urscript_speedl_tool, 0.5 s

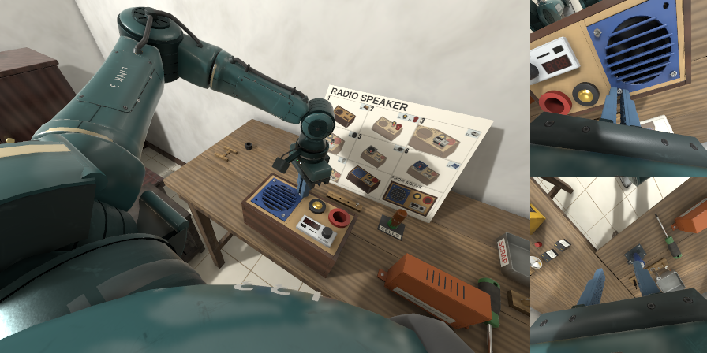R 531 257 -102, 0 100 1, -52 -1 85, 49. L 100 405 351, 0 100 0, -36 0 93, 8. Base. Head 37 45. Camera 1320, 0 71 71, 100 0 0

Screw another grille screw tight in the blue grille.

speedl(in_tool([0.000, 0.000, 0.000, 0.00, 0.00, 0.00]), a=5) # right
rq_move(142) # right
speedl(in_tool([0.006, -0.009, 0.000, 0.00, -0.01, 2.09]), a=5) # left
rq_move(214) # left
set_base([0.000, 0.000, 0.000])
set_head([0.00, 0.00])
